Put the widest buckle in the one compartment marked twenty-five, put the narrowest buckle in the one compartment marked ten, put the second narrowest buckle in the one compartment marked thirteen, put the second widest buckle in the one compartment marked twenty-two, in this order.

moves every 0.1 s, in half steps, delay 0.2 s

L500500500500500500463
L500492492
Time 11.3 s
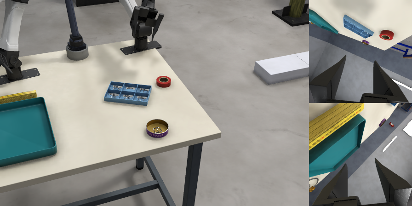C536 R374698540575541449564436543075 L491685616493540409597525504075

L501480482501502498500
L503480459504506493500
L506494433511510491500
L504518408520516487500
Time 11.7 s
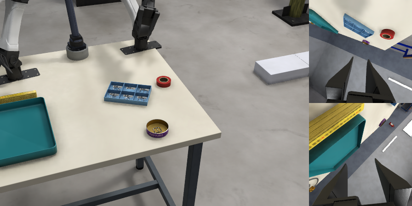C536 R374698540575541449564436543075 L491683614493541409597525504038

L505536391529518483500
L503552383537522479500
L503566383543522479500
L503584389549522480500
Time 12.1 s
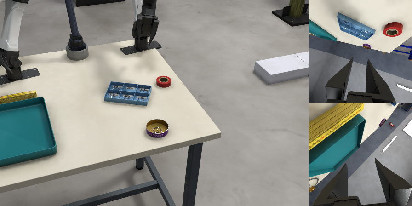C536 R374698540575541449564436543075 L492687597489554417599515497038

L500588401548520482500
L497586427543516485500
L497582449536512489500
L499562475522508494500
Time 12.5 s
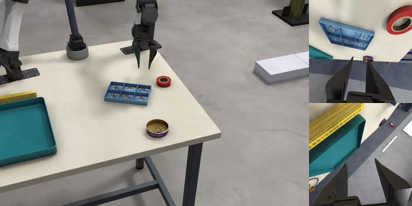C536 R374698540575541449564436543075 L492700575488576436599505487038

L499534489
L498512499
L500502500502500499500
hold
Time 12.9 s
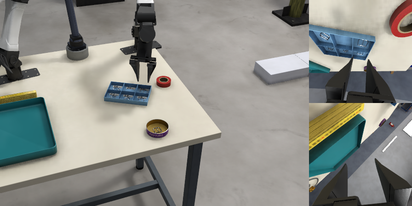C536 R374698540575541449564436543075 L492710570488584447598503483038

L500502500
L499514502500502500500
L502534507499504504500
L500550508499506504500
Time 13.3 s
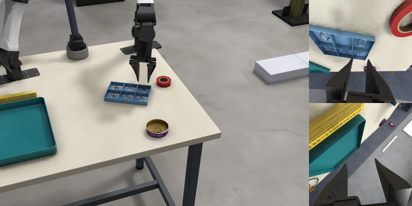C536 R374698540575541449564436543075 L492710570488584447599503483038

L500556506
L501550502
L501544502
L501534502
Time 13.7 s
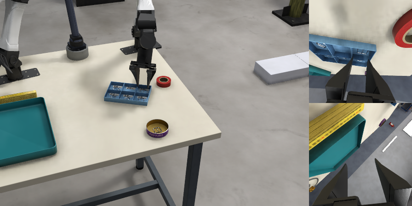C536 R374698540575541449564436543075 L492718571486583447598504480038

L503524505
hold
L501510504
L500510506502500501489
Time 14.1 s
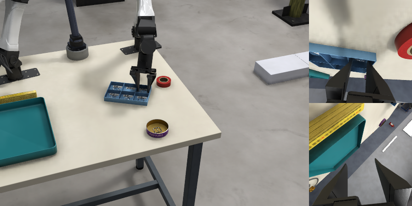C536 R374698540575541449564436543075 L492723571486583446598504480038

hold
L500510506
L500510506502500501493
hold
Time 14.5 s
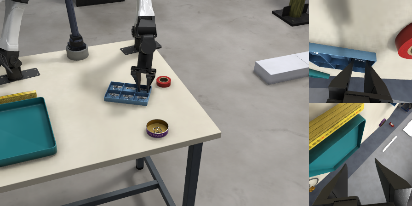C536 R374698540575541449564436543075 L492723571486583446598504481031

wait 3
L500496506
L500482506
L501464504
L499450498
L489450495
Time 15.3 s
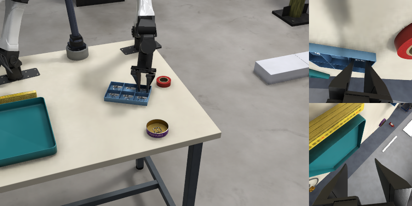C536 R374698540575541449564436543075 L492722572486584447598504481030

L476462498
L451476503498498499500
L432488504500496500500
L438500506
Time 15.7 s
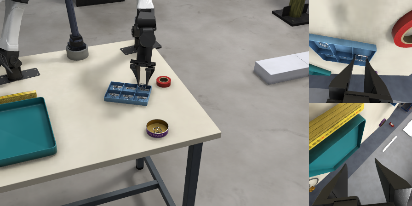C536 R374698540575541449564436543075 L490715572486583447598505481030

L457514507500496500500
L478526506
L489534501
L496540499
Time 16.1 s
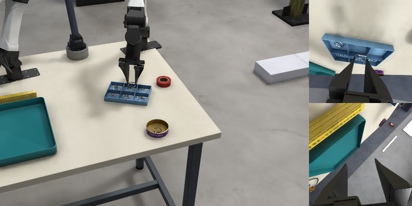C536 R374698540575541449564436543075 L479715573487584447598505483030

L499540498
L501530502
L501518502
L499510502
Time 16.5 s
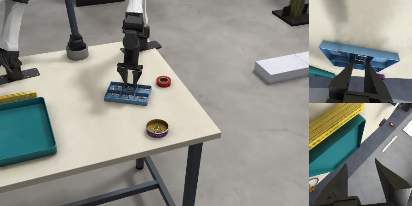C536 R374698540575541449564436543075 L478721573487583446598505483030

hold
hold
L501508504502500501510
L501508504502500501507
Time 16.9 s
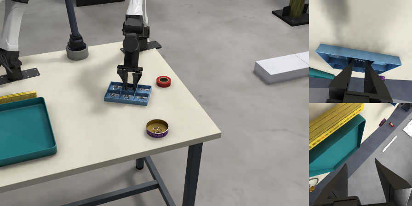C536 R374698540575541449564436543075 L478723573487583446598505483030

L499508504
hold
L501506504
L501494504
L501482504
L499464504
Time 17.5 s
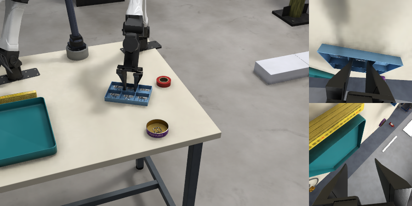C536 R374698540575541449564436543075 L478723573486583446598505483037

L501450498498500499500
L498450485496510499500
L496462470496522499490
L489472449496540499500
